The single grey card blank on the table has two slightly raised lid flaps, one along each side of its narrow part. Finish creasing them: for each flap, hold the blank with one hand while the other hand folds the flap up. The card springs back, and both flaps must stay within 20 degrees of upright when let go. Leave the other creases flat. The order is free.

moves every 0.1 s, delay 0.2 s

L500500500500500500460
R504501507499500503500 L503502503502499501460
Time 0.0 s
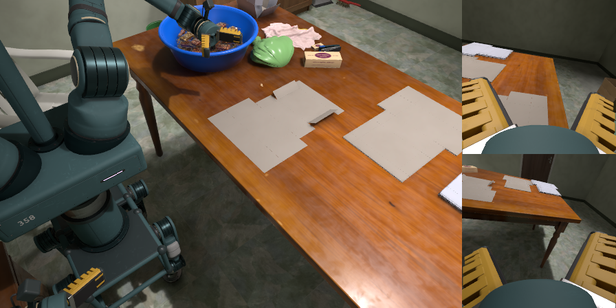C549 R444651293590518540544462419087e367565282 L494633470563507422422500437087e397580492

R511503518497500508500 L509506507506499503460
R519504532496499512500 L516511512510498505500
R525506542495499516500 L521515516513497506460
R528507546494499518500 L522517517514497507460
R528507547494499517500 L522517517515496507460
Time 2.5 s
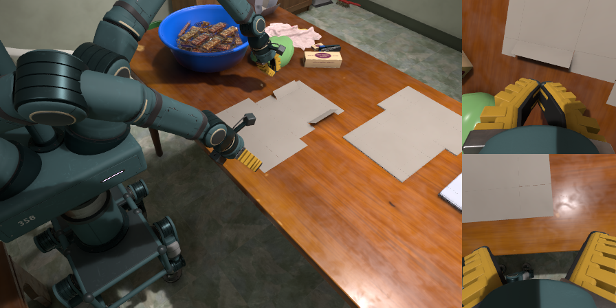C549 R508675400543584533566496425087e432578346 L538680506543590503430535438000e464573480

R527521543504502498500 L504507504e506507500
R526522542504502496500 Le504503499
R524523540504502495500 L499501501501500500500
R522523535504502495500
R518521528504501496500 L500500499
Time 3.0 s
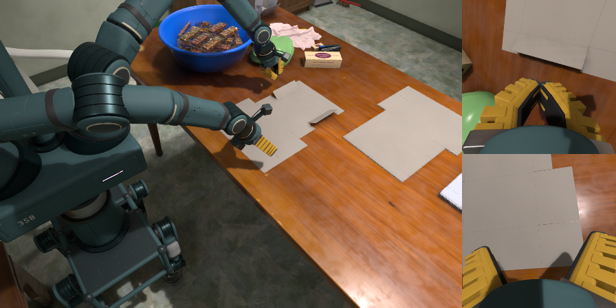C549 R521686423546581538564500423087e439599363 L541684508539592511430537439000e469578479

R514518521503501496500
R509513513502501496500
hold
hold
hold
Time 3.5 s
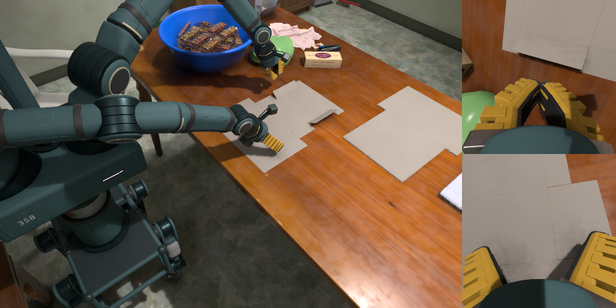C549 R528695435551576540562500421087e438620375 L541684508539592511430537439000e469577479

hold
hold
R500501500
R500508500
R500513500
R500513500
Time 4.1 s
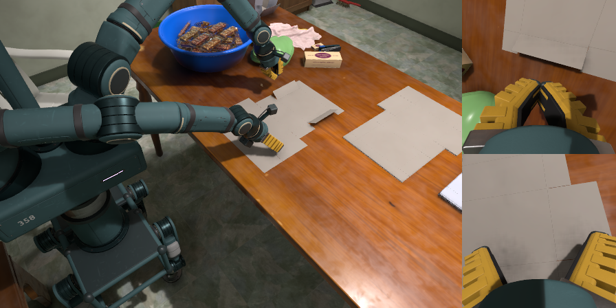C549 R529695434552575541562500421087e438621376 L541684507539592511430537439000e469577479

R501507500
R500506500
hold
hold
L502512500
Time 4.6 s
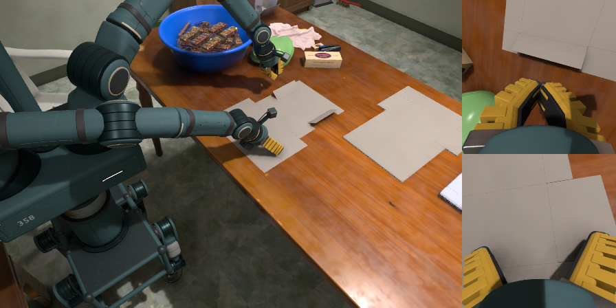C549 R529698434552575541562500421087e438625376 L540684507539592511430537439000e469577479

R499507500 L504523499
L506527497
L507521494
L508508490
R499506500 L509496488
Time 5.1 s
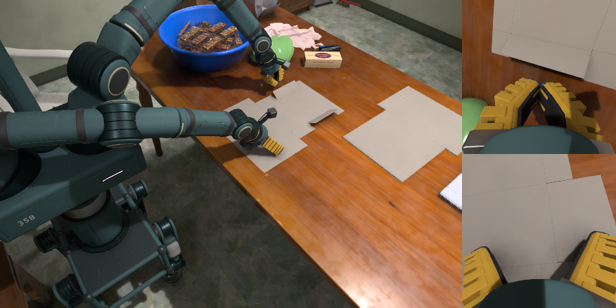C549 R529698434552575541562500421087e438625376 L542692507539592511430537439000e471583481

L510490488
R499507500 L509492489500500501500
L510495488501500501500
L510498487502500501500
L510501488
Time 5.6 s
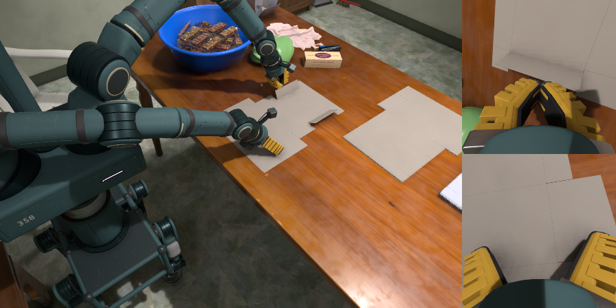C549 R529698434552575541562500421087e438625376 L546690501538592511430537439000e473583479

L509503489501500501500
L508506490501500501500
L507508491501499501500
L506508494501500501500
L504507496501500501500
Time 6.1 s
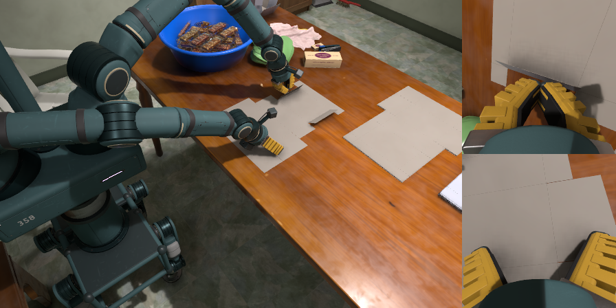C549 R529698434552575541562500421087e438625376 L551691495537592514429537440000e477584476

L502505498
hold
hold
hold
L501493499501500501500e495498504
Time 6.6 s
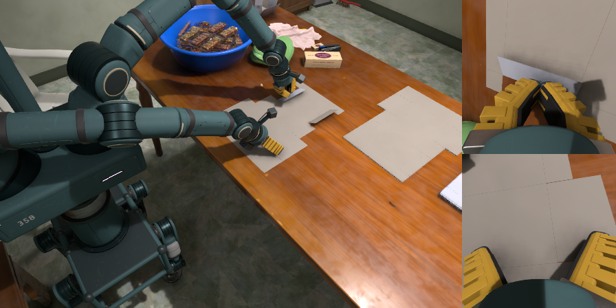C549 R529698434552575541562500421087e438625376 L552694493536592515429537440000e479586475

L503486498e492495505
L507479493502500501500e494492502
L512477485503500502500e497493499
L522475474504500503500e504498496
L530477466505500504500e511507494
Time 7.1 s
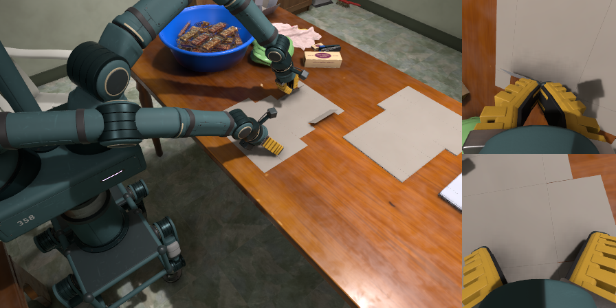C549 R529698434552575541562500421087e438625376 L554687491535592517428538442000e477584476

L536483459505500504500e519517491
L538490457506500504500e526523485
L538498457506500504500
L539503456506500503500e534529472
L537512458505500503500e532535470
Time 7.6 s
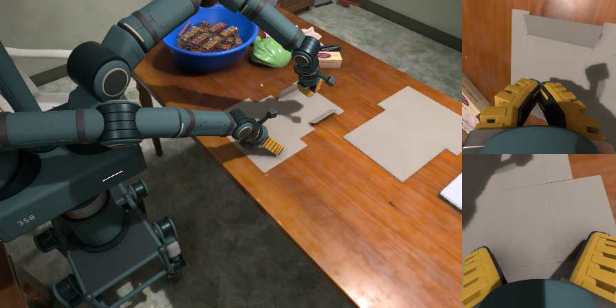C549 R529698434552575541562500421087e438625376 L571678472528592526426538445000e483589472

L534520460505500503500e533538464
L525526471505501503500e525539470
L515530484504501502500e514537481
R499506500 L504529498502500501500
L497523505
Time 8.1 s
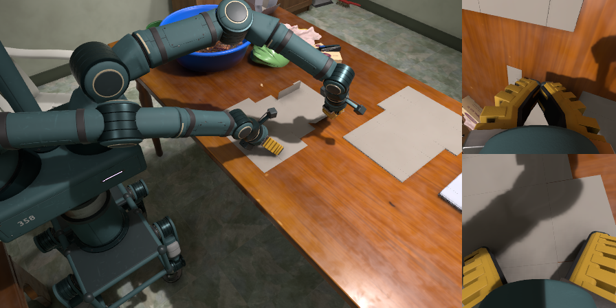C549 R529698434552575541562500421087e438625376 L587686453523591534423538449000e500607456

L493508510
L491496513
L492491513
R499507500 L492492512
L491496512499500499500
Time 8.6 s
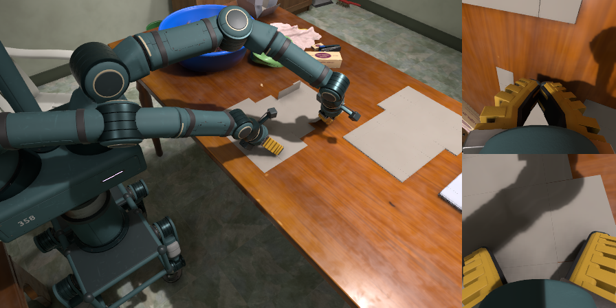C549 R529698434552575541562500421087e438625376 L585691456522591535423538449000e500613457

L491499513
L491502513498500499500
L492504512
L493506511499500499500
L495508508499500499500
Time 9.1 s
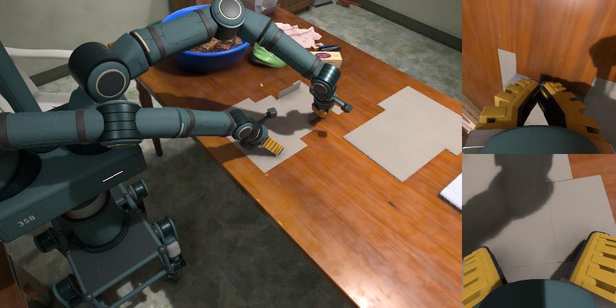C549 R529698434552575541562500421087e438625376 L580690463524591533424539448000e495608464

L496508506
L497507505499500500500
L499505502
hold
L501501500
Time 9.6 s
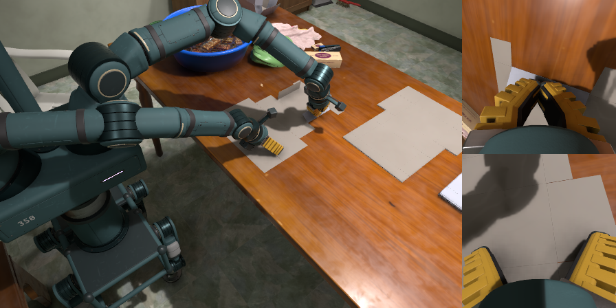C549 R529698434552575541562500421087e438625376 L577693466525592531424539448000e492608467

hold
hold
hold
hold
L501502500
hold
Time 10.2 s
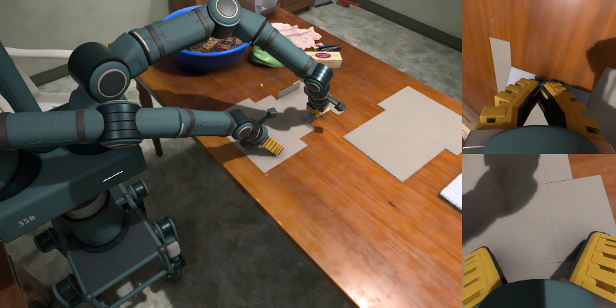C549 R529698434552575541562500421087e438625376 L577693466525592531424539448000e492609467

hold
hold
hold
L500493500500500500540
R499505500 L500484500500500500540
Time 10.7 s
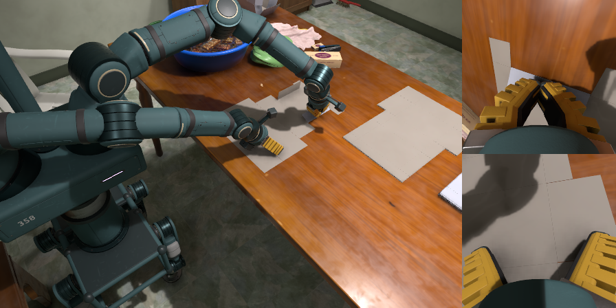C549 R529698434552575541562500421087e438625376 L577694466525592531424539448000e492609467

R499495498 L499473500500500500540
R499481494 L497465499500500500540
R500466485 L492456497500500500540
R499459476 L488451495500500500540
R498467472 L485458495500500500533
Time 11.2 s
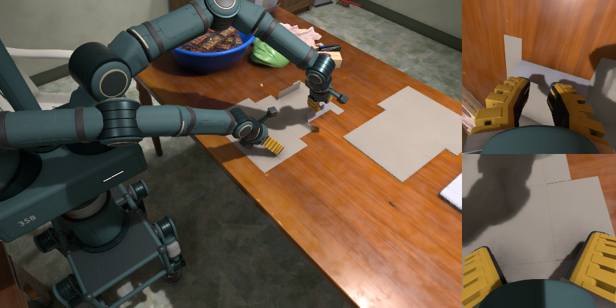C549 R529695433551576540562500421087e439621374 L577684466525592531424539448039e490602469

R499478476 L486471495
R500489486 L491486498
R500496495 L497496499
hold
hold
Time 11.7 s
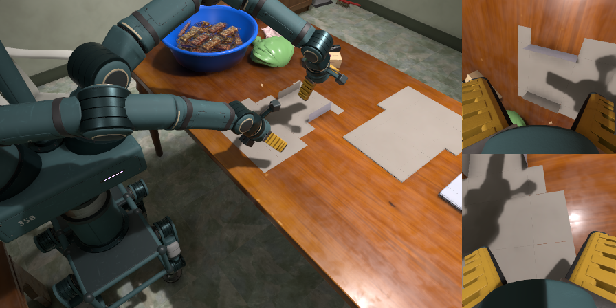C549 R528680422552575540562500421087e440604363 L570665464526591531424539448087e484586471

R500500500
hold
hold
hold
hold
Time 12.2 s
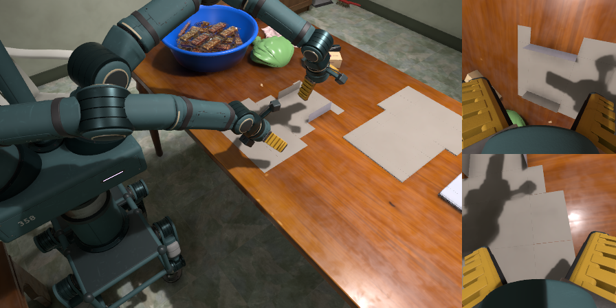C549 R528681422552575541562500421087e440604362 L570665464526591531424539448087e484586471

hold
hold
hold
hold
hold
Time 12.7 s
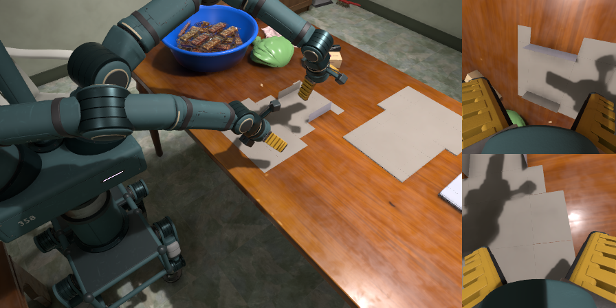C549 R528681422552575541562500421087e440604362 L570665464525591531424539448087e484586471

done
